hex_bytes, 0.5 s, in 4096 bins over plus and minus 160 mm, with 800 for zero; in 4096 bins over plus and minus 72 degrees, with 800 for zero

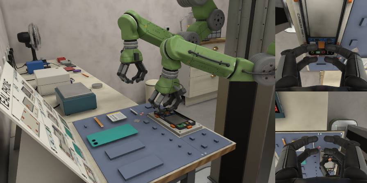R -31 250 861, 0 100 0, 86 0 51, 12, tips 19 -14 131, 18 14 131, -18 14 130, -18 -14 130. L 93 338 751, -11 98 15, -87 -3 -49, 18, tips 18 17 130, 18 -17 130, -18 -16 130, -18 16 130. Base. Camera 359, -1 32 95, 100 4 0

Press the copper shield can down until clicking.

800800800800800800E648008008008008008008008008008008008007E68067FD8127F57FDFBA8007A980180086A8028008717FB800793802800800800
